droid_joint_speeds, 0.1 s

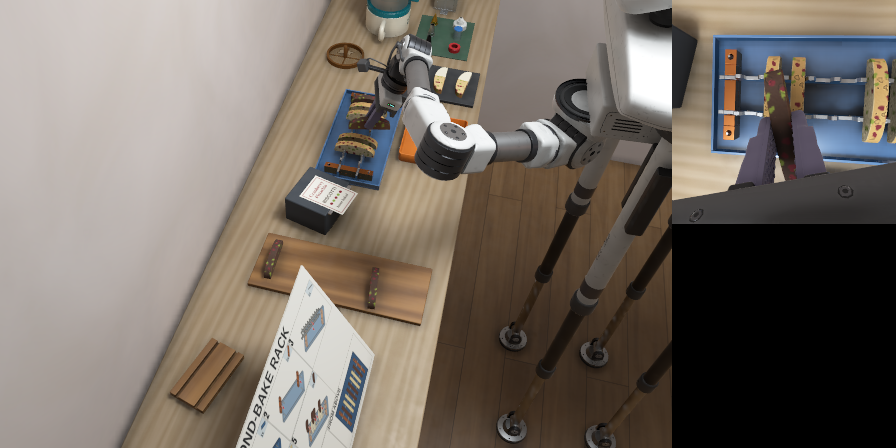R joints -43 107 88 125 98 83 -95, 689 -125 979, 38 8 -92, 18 -98 -1, 16. Torso joints 641. Base. Camera 573 1127 2107, 10 -63 -77, -98 -18 2

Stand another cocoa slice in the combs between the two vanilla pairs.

[0.45, -0.18, 0.21, -0.33, 0.19, -0.24, 0.43, 0.89, 0.000, 0.000, 0.000, 0.00]
